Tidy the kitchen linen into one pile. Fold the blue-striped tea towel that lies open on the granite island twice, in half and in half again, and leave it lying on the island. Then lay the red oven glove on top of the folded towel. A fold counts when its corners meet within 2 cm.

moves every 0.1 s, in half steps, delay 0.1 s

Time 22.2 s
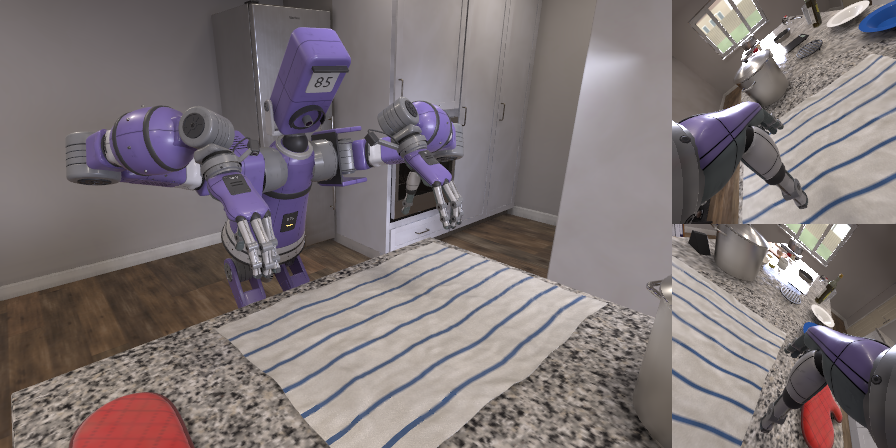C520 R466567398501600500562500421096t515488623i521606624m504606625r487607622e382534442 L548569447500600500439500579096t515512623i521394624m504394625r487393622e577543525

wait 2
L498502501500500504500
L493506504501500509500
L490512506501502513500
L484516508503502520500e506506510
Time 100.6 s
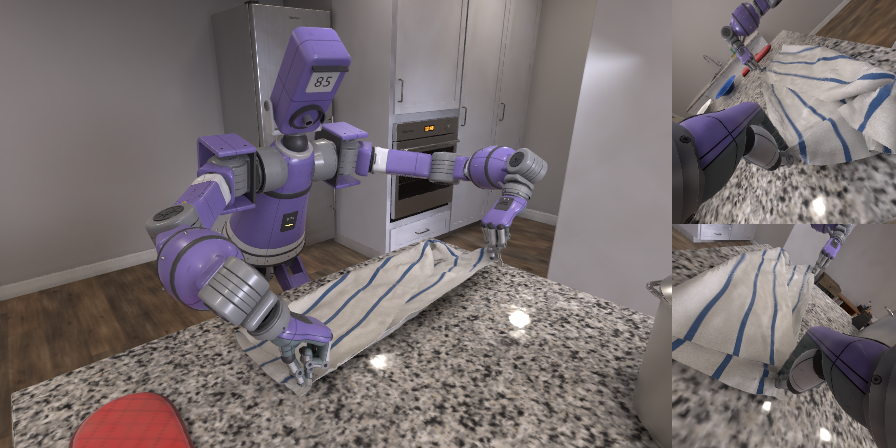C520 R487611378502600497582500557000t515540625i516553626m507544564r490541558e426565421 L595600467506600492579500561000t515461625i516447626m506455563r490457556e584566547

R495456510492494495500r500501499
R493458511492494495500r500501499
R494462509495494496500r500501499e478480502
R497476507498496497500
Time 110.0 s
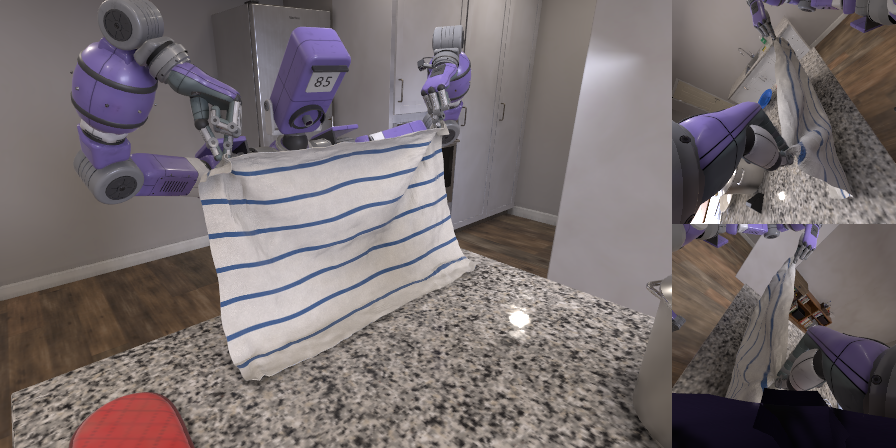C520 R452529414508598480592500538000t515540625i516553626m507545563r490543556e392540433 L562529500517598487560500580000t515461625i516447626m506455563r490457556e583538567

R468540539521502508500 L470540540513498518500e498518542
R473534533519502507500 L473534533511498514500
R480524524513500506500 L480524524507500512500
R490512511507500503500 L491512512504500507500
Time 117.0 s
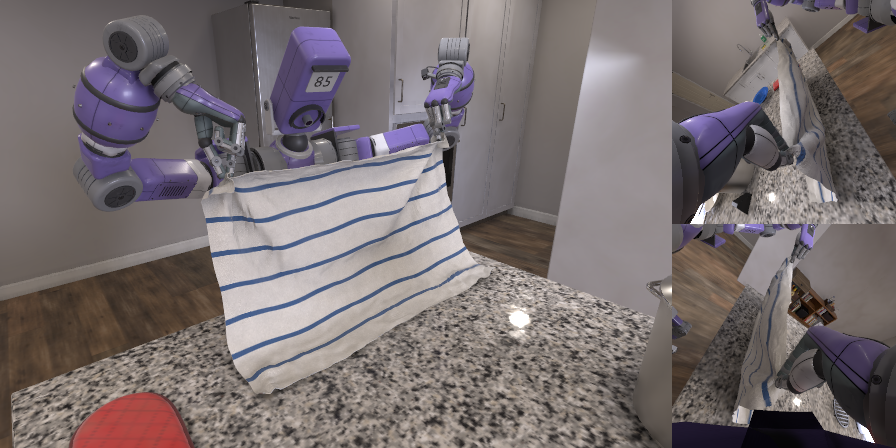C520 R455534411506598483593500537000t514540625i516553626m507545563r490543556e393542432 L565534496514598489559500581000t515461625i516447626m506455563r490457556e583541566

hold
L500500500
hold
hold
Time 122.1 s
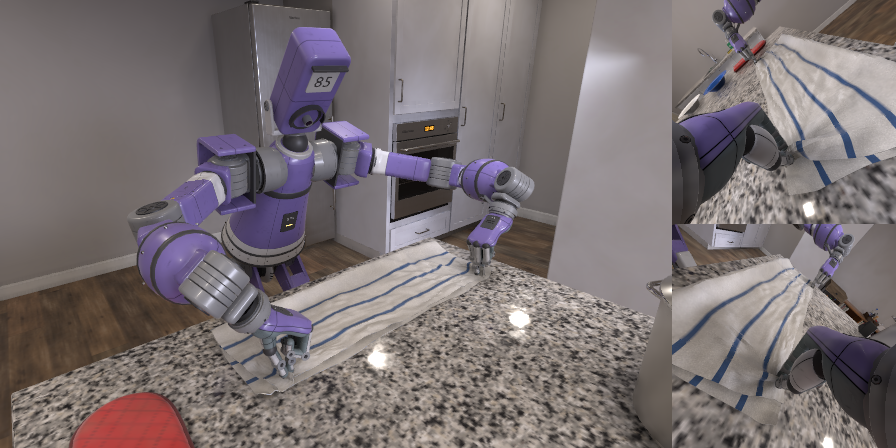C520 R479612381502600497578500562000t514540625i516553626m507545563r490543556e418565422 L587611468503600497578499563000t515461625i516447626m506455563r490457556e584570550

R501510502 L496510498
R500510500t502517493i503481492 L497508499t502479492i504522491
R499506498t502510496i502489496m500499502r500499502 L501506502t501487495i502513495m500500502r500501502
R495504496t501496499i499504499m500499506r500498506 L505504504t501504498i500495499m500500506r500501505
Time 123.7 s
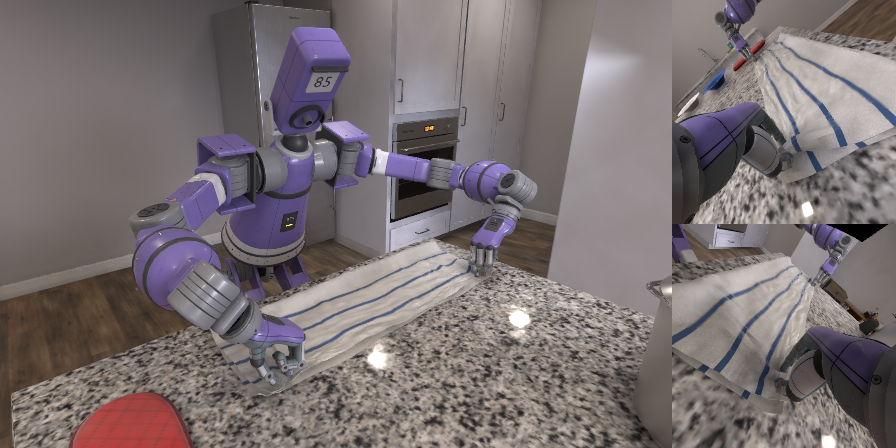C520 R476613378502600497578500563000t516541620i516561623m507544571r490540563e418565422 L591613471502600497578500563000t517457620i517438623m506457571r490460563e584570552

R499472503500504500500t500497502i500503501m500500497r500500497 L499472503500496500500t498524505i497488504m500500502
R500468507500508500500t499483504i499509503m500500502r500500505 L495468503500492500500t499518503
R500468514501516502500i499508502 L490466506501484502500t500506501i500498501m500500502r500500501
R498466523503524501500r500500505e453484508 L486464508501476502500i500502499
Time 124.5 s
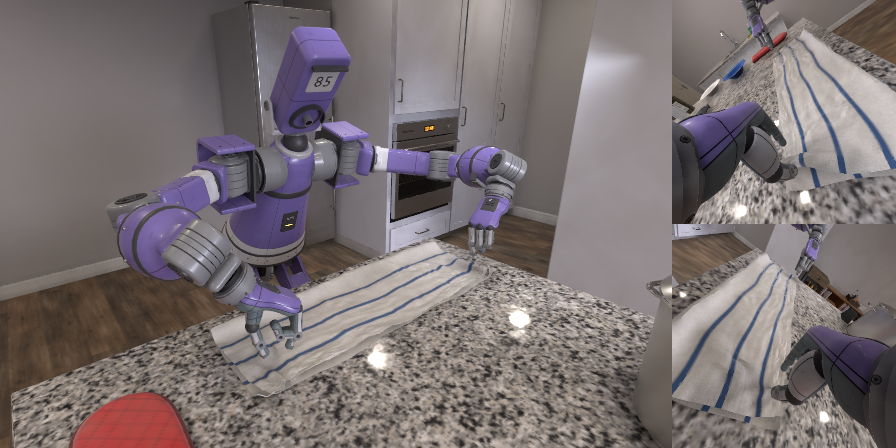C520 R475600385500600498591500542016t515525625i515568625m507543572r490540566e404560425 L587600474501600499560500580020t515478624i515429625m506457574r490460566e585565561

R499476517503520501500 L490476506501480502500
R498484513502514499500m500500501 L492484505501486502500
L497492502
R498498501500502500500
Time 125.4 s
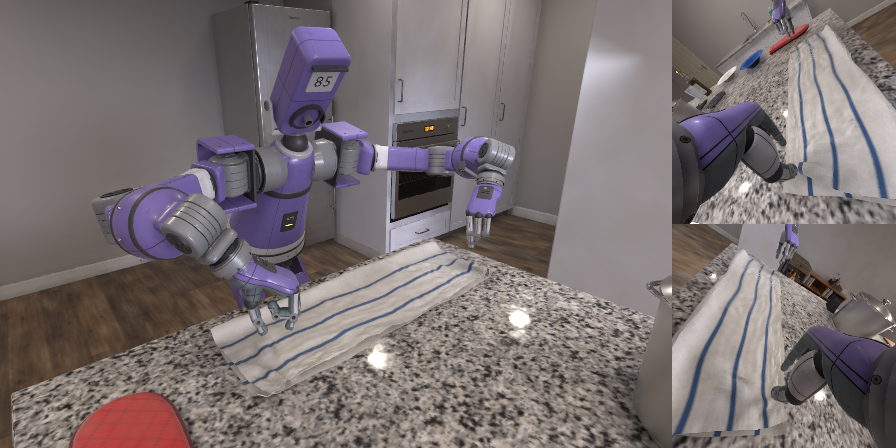C520 R475595388500600500596500529016t515525625i515568625m507543574r490540566e400558427 L585595475500600500549500587018t515476624i515430625m506457574r490460566e585564564

L508508490494518506500t500498500i500502500e501502483
L510512486494524509500t500495499i501505499r500500499
L513512483492530510500t500498500i500502500r500501500
L513514483491532508500t500496499i500505499r500500499
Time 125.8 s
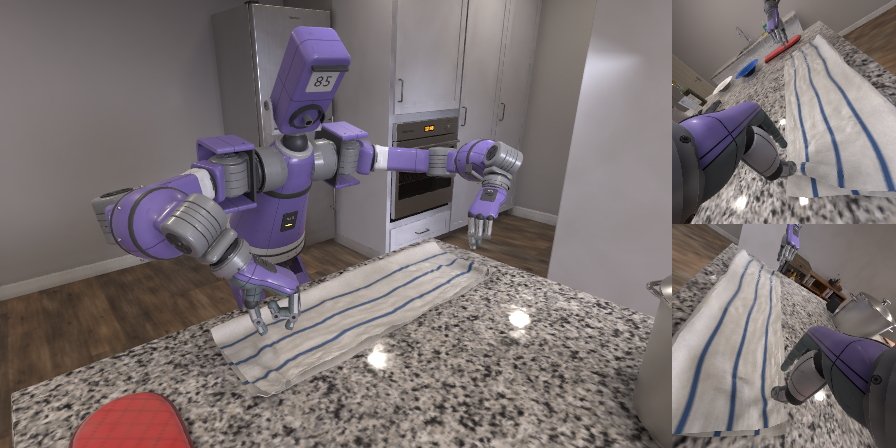C520 R475595388500600500596500529016t515525625i515568625m507543574r490540566e400558427 L586597473495600496560506580010t515471624i515435625m506457574r490460566e585565559

L514514482489534509500t501490497i502510497m500500497r500500498
L514514482490534511500t500499500i500502500m500499500r500499500
L514514482492534510500t499503501i499496501r500500501
L514514482492534510500t499506502
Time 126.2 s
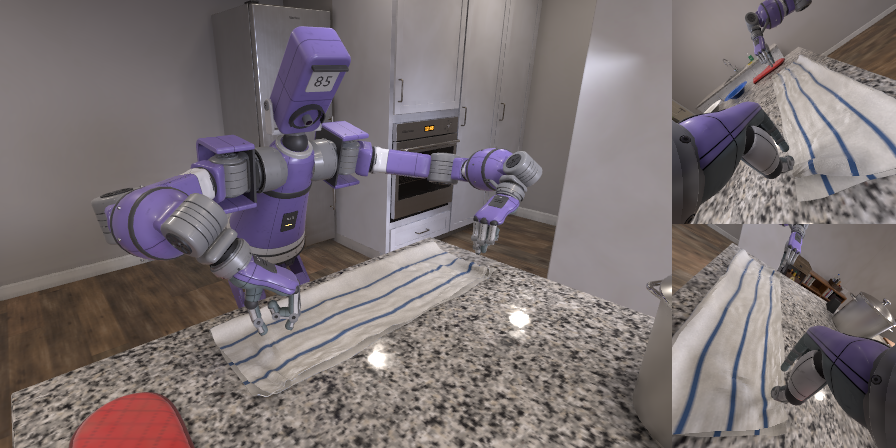C520 R475595388500600500596500529016t515525625i515568625m507543574r490540566e400558427 L589599469486599492577516562003t516466623i516441624m507457573r490459565e584568548

L513514483491532508500
L511512484493528507500
L508508490494520506500
L505506492498514504500
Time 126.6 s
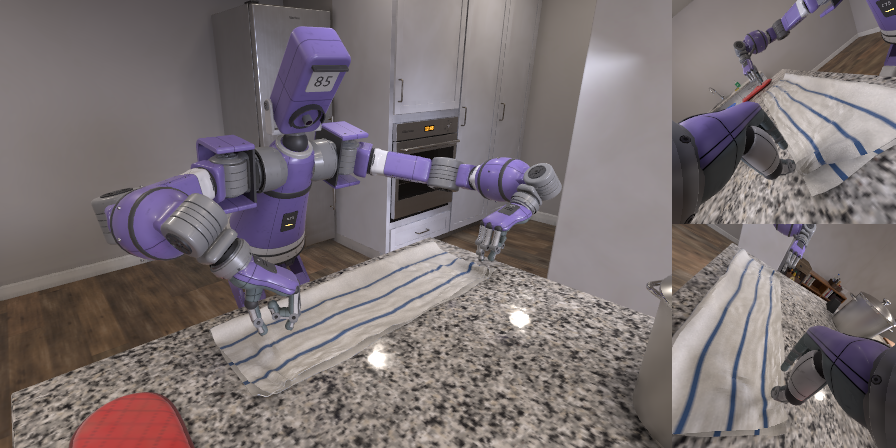C520 R475595388500600500596500529016t515525625i515568625m507543574r490540566e400558427 L591602466478597490587524543010t515471624i515436625m506456574r490460566e581568534

L502504496498508501500
hold
hold
hold
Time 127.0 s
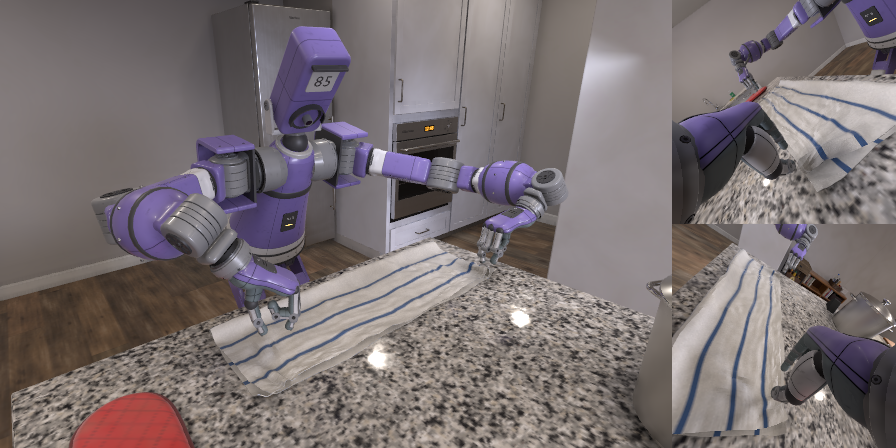C520 R475595388500600500596500529016t515525625i515568625m507543574r490540566e400558427 L591603465476597489589526539010t515471624i515436625m506456574r490460566e580567531

R501502497t500502500i500498500 L501500502502494499500
R501504497500496500500t500507499i500495499r500500499 L502500503502488499500
R501506494500494500500t500503500i500498500r500500501 L501500506503478498500
R500506493500492500500t500503499i500498499r499500500 L501500506506470499500
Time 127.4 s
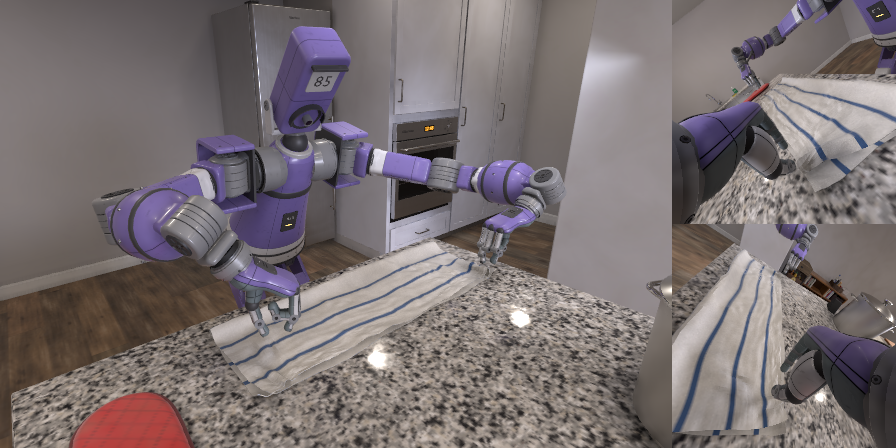C520 R475596388500600500595500531010t515529624i516565625m507543574r490540566e401559426 L591603466478597489585524546010t515471624i515436625m506456574r490460566e581569536

R499508491499490498500t501507498i501493498m500500498r500500498 L501498509506462499500e516504570
R500510488499488498500t500501500i499500500m500500501r500500499 L501498509508454497500
R500512488498486501500t500505499i500496500m500500499 L500500512508450497500
R502512487498486501500t500509498i501492498m500500497r500500497 L499500510508448497500
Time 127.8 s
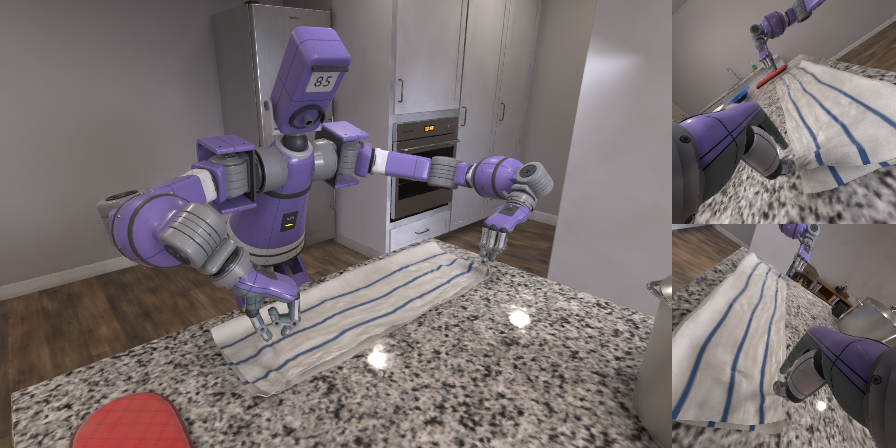C520 R475598385501600499592500539006t516532624i515563625m507543574r490540565e404560425 L592603467484598489568519571010t515471624i515436625m506456574r490460566e584569551

R500512488500488500500t499497501i499501501m500500501r500500501 L501498509507450496500
R500512488499488498500i499505501 L499498510508450495500
R500512488497488499500m500500502 L499500510510450496500
R500512488497488499500m500501501 L501500509508450497500
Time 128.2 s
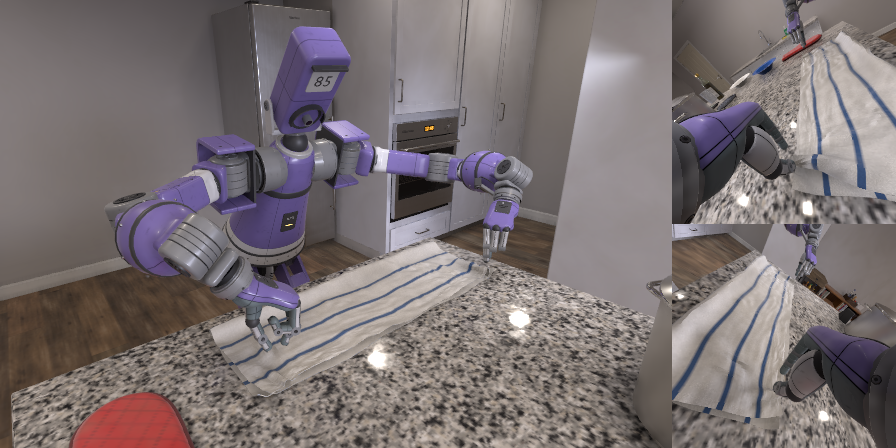C520 R475600383501600498588500547008t515531624i515564625m507543574r490540566e408560424 L592602469491599491539512591010t515471624i515436625m506456574r490460566e584568563

R500512488500486500500 L501500509508448497500e499478543
R500510488500486500500 L501498509510450496500
R502510487498486501500 L501500509510448496500
R500512486497488499500 L501500509510448496500
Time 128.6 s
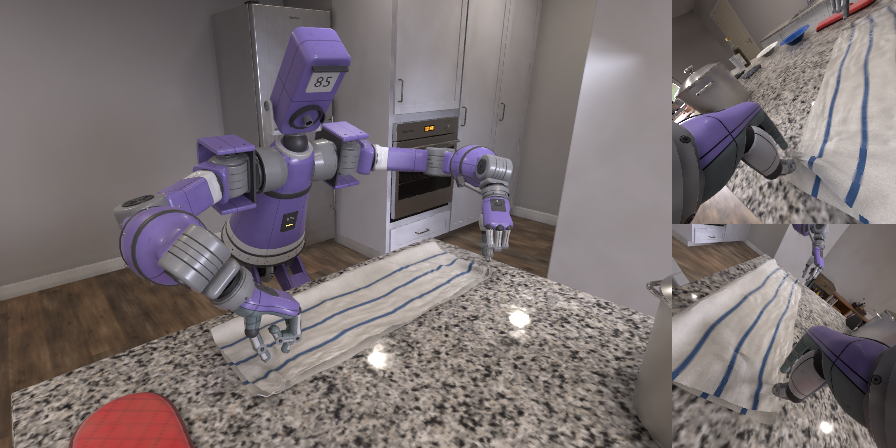C520 R475603380502600498583500555009t515530625i515564625m507544575r490540566e413561423 L592603472496600495504505600010t515471624i515436625m506456574r490460566e584564570

R500512486497488499500 L501500509508450497500
R500514488500488500500 L501500509508450497500
R499514491500490500500 L499506506505454497500
R499516494 L498512501503458498500
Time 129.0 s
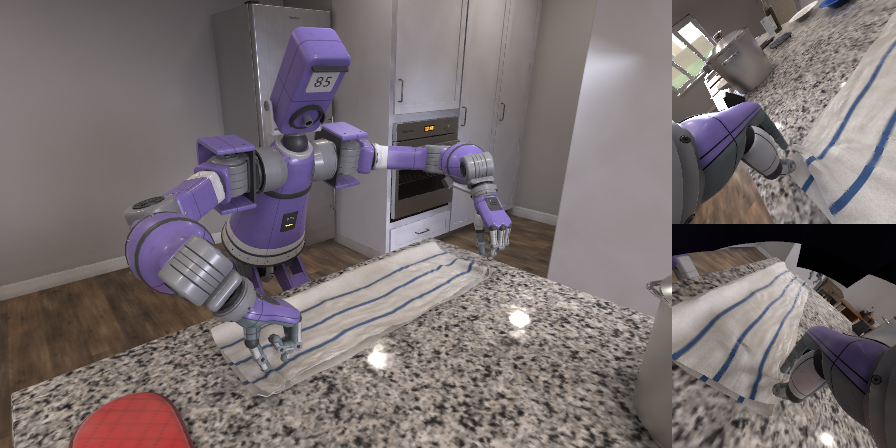C520 R475605378502600498578500562009t515530625i515564625m507544575r490540566e418562422 L593603473500600499470501595010t515471624i515436625m506456574r490460566e584563571

R497516495 L496520500502460499500
R498516497 L494522499500462500500
R499516498 L494520499501468502500
R497514499 L496516500501474502500
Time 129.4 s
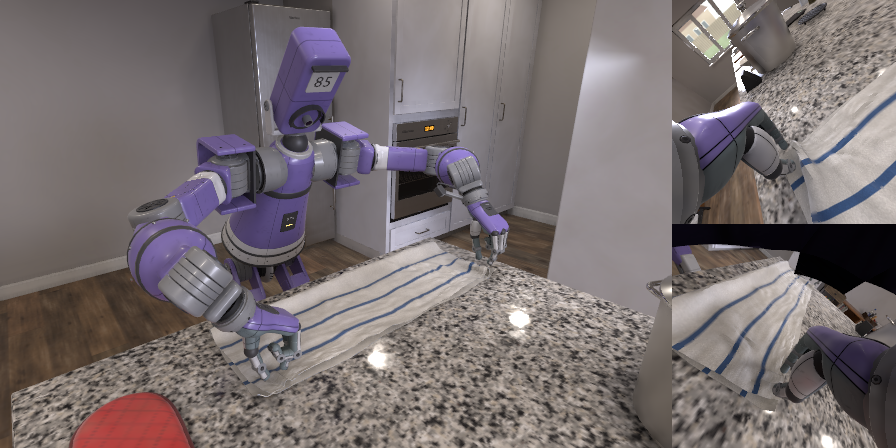C520 R475609377503600497578500562009t515530625i515564625m507544575r490540566e419563422 L592607473500600500446500584010t515471624i515436625m506456574r490460566e584565569

R497510499 L494512499500482500500
Re499492498 L492510495500490500500
L491506494500496500500
L490506492
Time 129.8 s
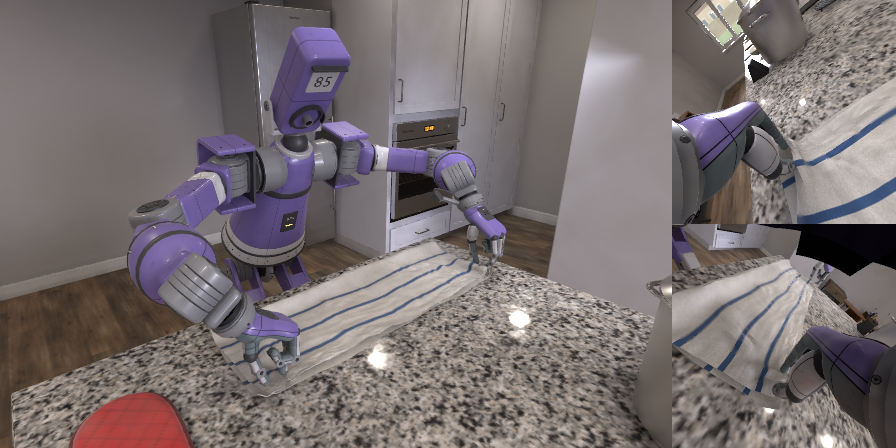C520 R474610377502600497578500562009t515530625i515564625m507544575r490540566e418563422 L590609473500600500439500579010t515471624i515436625m506456574r490460566e584566567

R500502500 L490506492
R500504500 L490508492
R500506500 L490508492e501498490
R500510500 L491508494
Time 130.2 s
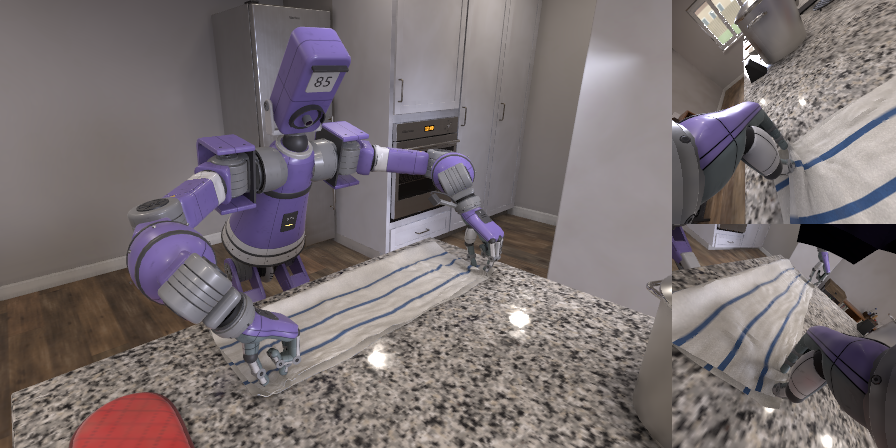C520 R474610377502600497578500562009t515530625i515564625m507544575r490540566e418563422 L588610471500600500439500579010t515471624i515436625m506456574r490460566e584566565

R500512500 L492508495
R500514500 L492512495
R500510500 L495512496
R500508500 L499512498
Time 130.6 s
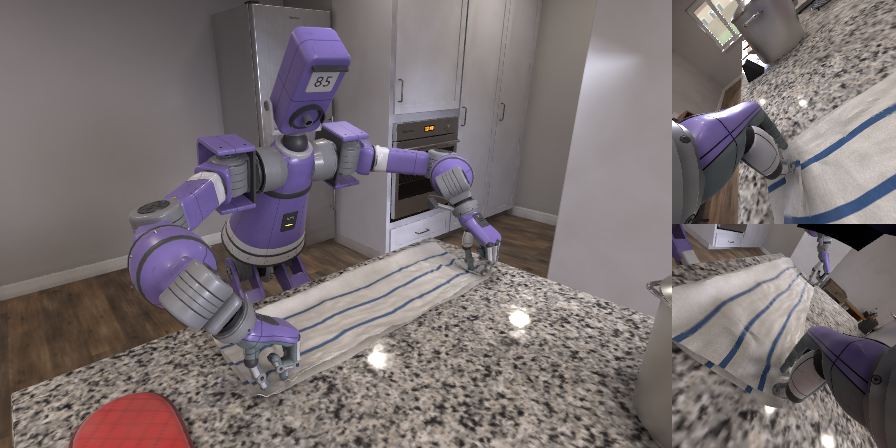C520 R474613377502600497578500562009t515530625i515564625m507544575r490540566e418564422 L587612470500600500439500579010t515471624i515436625m506456574r490460566e584567564

R499504498 L503508501
L506504506
R498504497 L510504508i500499501
R496504498t501499500i500499501 L510504508
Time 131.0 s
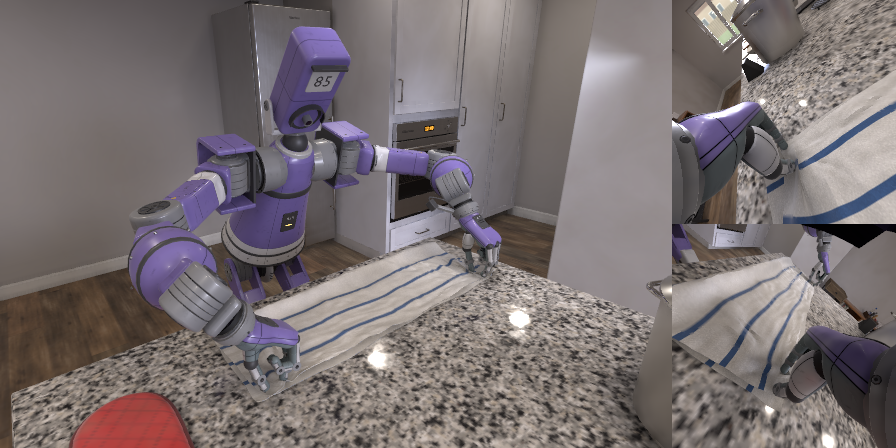C520 R474613377503600497578500562009t515531624i515565625m507544575r490540566e419564422 L588613471500600500439500579010t515471624i515437625m506456574r490460566e584567565

R496504498 L510504508
R495504496 L512504509
L514504510
R495504496t500499500i500498499 L514504510i499498500
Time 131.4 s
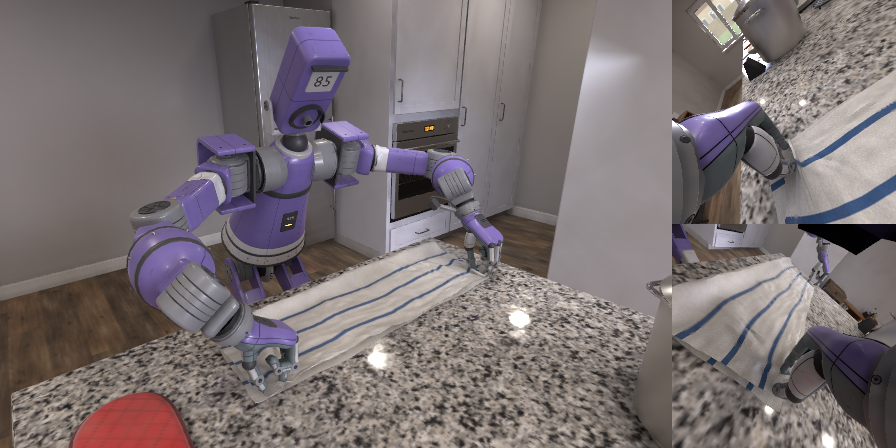C520 R474613377503600497578499562010t515530624i515566626m507544575r490540566e419564422 L590613472500600500439500579010t515471624i516437625m506456574r490460566e584567567

R495504496 L512504509
R495504496t500499500i501497499 L512504509
R495504496t500498500 L512504509
R495504496 L512504509
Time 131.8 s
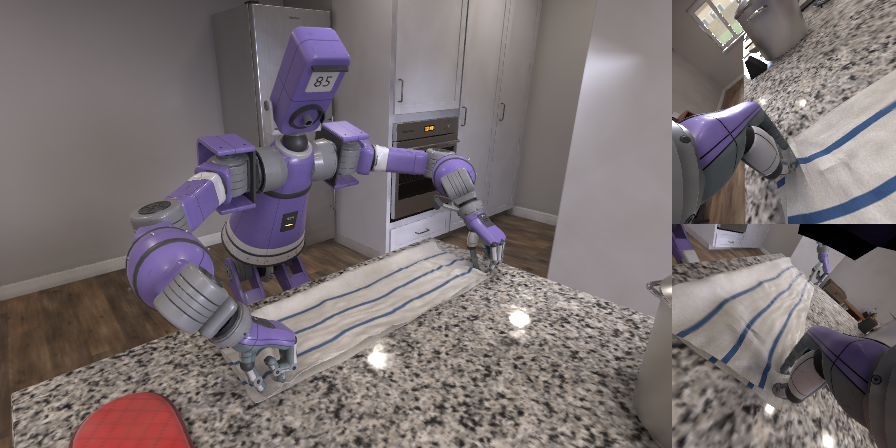C520 R473613376503600497578499562009t515530624i515565626m507544575r490540566e419564422 L592613474500600500439500579010t515471624i515437625m506456574r490460566e584566569

R495504496i500497499 L512504509i499497501
R495502496 L511502510t500499500
R495492496 L507492507
R499482498t500502500i500497499 L505482504
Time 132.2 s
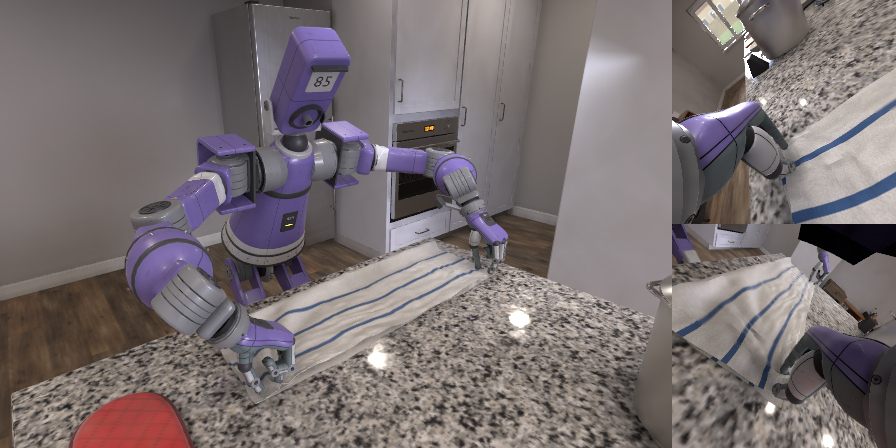C520 R472613376502600497578500562009t515529624i515563625m507544575r490540566e419564422 L593613475500600500439500579010t515470624i515435626m506456574r490460566e584566570

R502474503500504500500t500507499i501494499m500500497r500500498 L498474504500502500500
R504470510500508500500t501511497i502491497r500500497 L492472510500508500500i500501500
R506470517500516500500t500498500i500504501m499500500r500500501 L482474516500514500500t500501500i500502499
R509470525501526502500i499507502r500500502 L476474522500520500500
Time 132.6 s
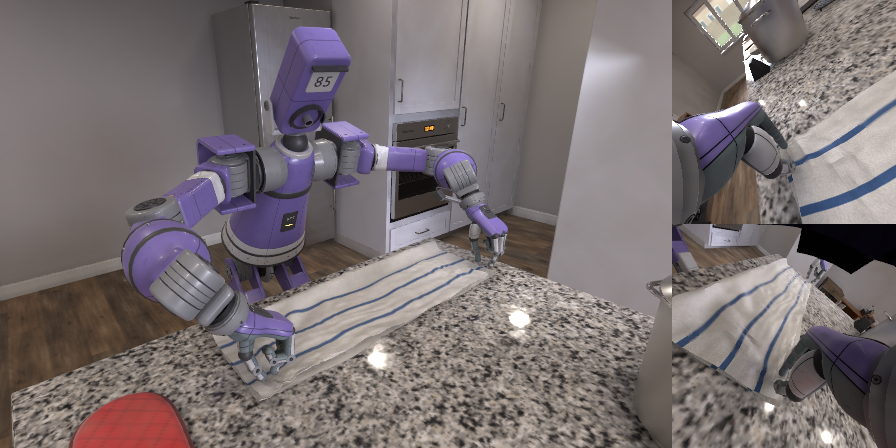C520 R473607377502600497582500558000t516536622i517556623m507544572r490540564e415562422 L592607477500600500443500582010t515470624i515435626m506456574r490460566e583564573

R512470530503532501500t499493502 L471472525500526500500
R511468533503534501500 L469472529500528500500
R512466535503534501500 L467472530500528500500
R514466534503534501500 L467472530500528500500
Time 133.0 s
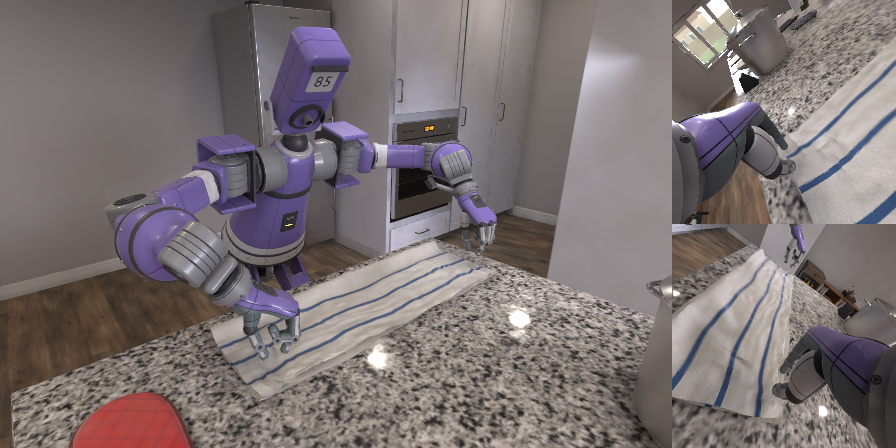C520 R475600384500600498593500537010t515529624i516563625m506544574r490540566e404560425 L585602483500600500459501591010t515471624i515436625m506456574r490460566e582561580

R513470532502530499500 L470474528501526502500
R511474529502526499500 L474478523501524502500
R507480519502520499500 L480484517500518500500
R506486513502514499500 L487490513500512500500
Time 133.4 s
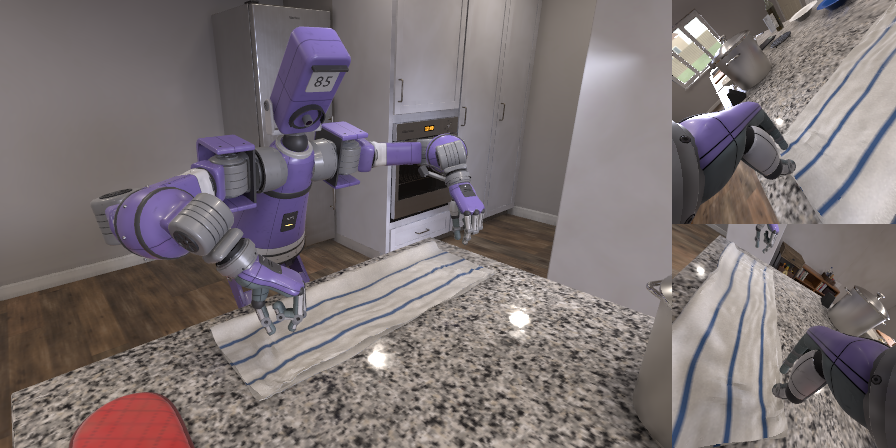C520 R478595390500600499598500519010t515529624i516563625m506544574r490540566e398559427 L580597488500600500475500597010t515471624i515436625m506456574r490460566e580559585

hold
R501498502500502500500 L498498501
hold
hold
R512500509503504501500t500498500i499503500 L499500503499498503500t500503500i500496500
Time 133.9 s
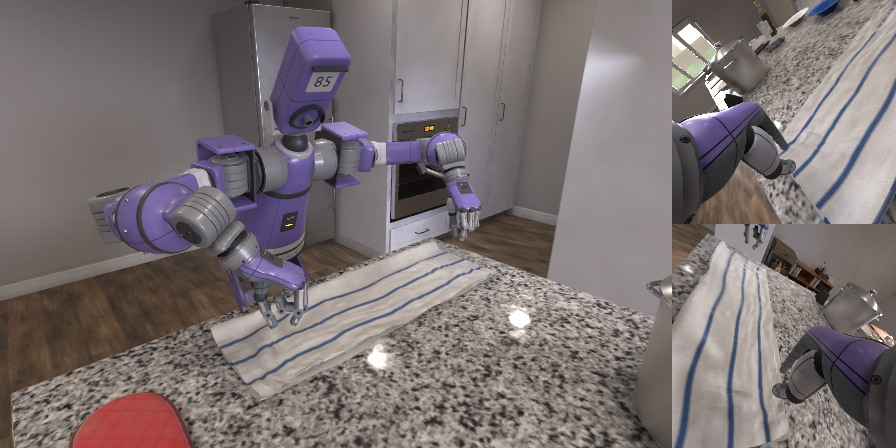C520 R478594390500600499599500515010t515529624i516563625m506544574r490540566e397558428 L579596488500600500478500597010t515471624i515436625m506456574r490460566e580559586

R527498521504508500500t500494500i499506500e507490496 L498500508499496506500t500506500i500494500
R549498540504514500500 L497502514496494509500t500505500
R567494555506518499500i500504500 L496502519496492512500
R586494569509524499500t500499500 L493502523493490516500
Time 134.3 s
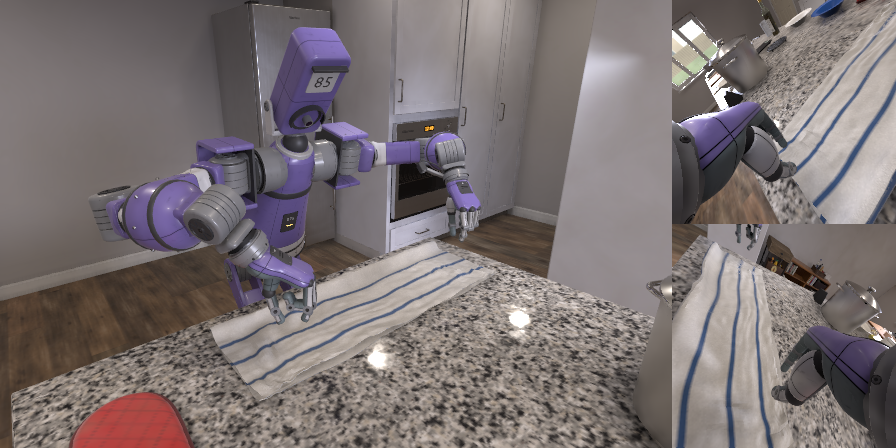C520 R485593396500600502600500508017t515524624i515569625m506544574r490540566e399557427 L578596490496600498474501597018t515476624i515431625m506456574r490460566e578559590

R600492577511528498500 L491504527494490520500i500499500
R606494583512530497500 L492504529494488520500
R604494584512530497500e559488482 L492502529494488520500
R603496582511530498500 L491504527493488519500
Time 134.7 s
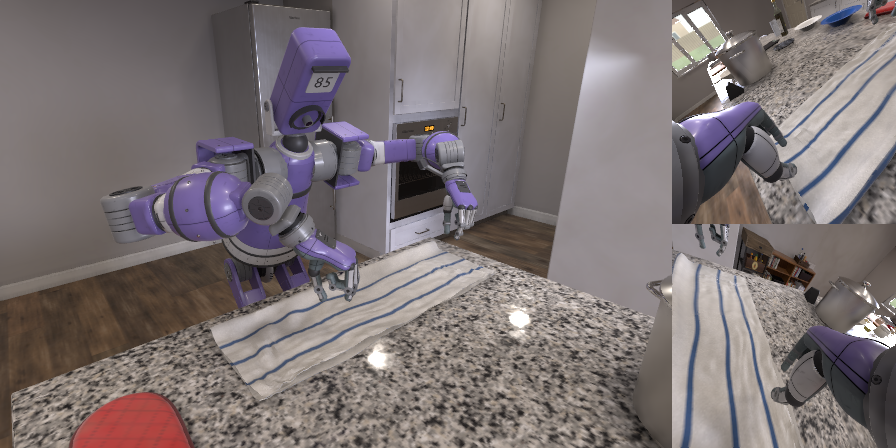C520 R505592412502599510599499489018t515524624i515570625m506544574r490540566e410556423 L576597496483598493467501594018t515476624i515430625m506456574r490460566e574557598

R605496581510530496500 L493504526493488519500
R608502583510530496500 L493506526493488519500
R607504582510528496500e599492493 L494506525493490519500
R605508581508526497500e609490501 L495506522493490516500
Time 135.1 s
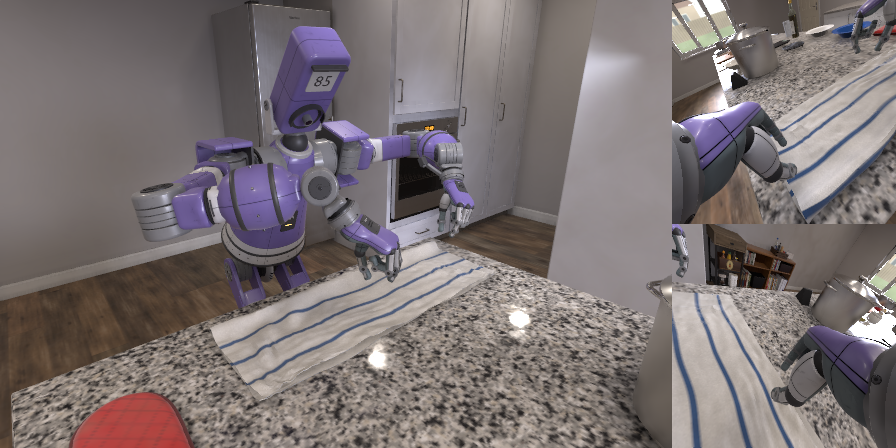C520 R527592429506599516595499469018t515524624i515570625m506544574r490540566e429554420 L574598501471595486459501591019t515476624i515430625m506456574r490460566e569554605

R609508581507526496500e617494510 L496506519493490516500e477498528
R608512579507526496500e620498519 L496508519492492514500
R607516577507524496500e622502530 L496508517494492513500
R607518577505522497500e621506540 L496508517494492513500
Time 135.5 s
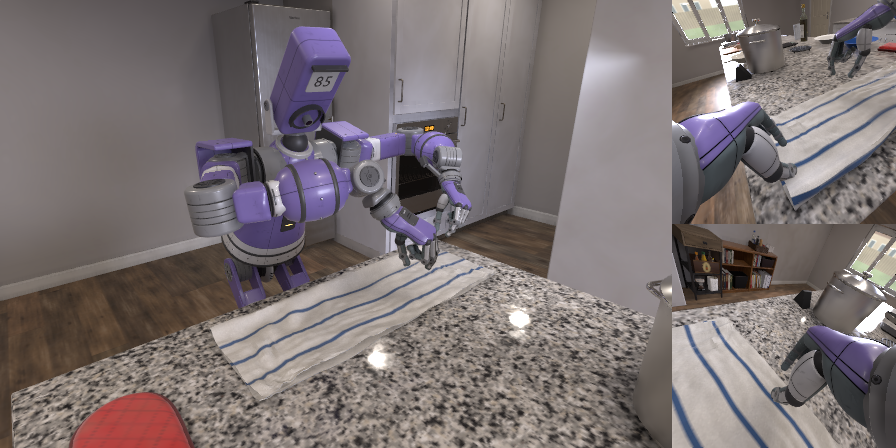C520 R549594446511597520588500453018t515524624i515570625m506544574r490540566e454553424 L573599504462590479453501588019t515476624i515430625m506456574r490460566e565553610

R610522578504522495500e622510552 L497508514493492511500
R608520574504522495500e614510561 L500508514493492511500
R605520574504522495500e608510572 L498508513495492510500
R596520567502520496500e596512575 L498508513495494510500
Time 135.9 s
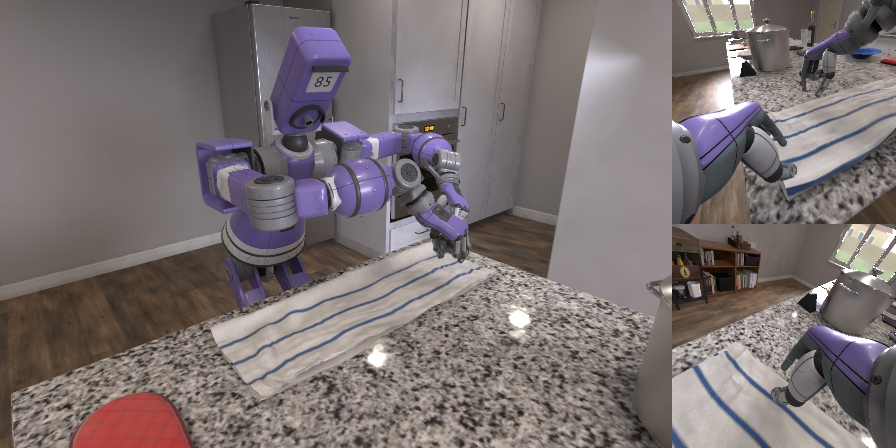C520 R572598462516596521580500440018t515524624i515570625m506544574r490540566e478555436 L572600507456586473448500585019t515476624i515430625m506456574r490460566e562552614

R582516555502518496500e577510570 L497506511495494508500
R560512540503514498500 L498504508497496507500
R539508525502508499500 L498502504498498504500
R519506512
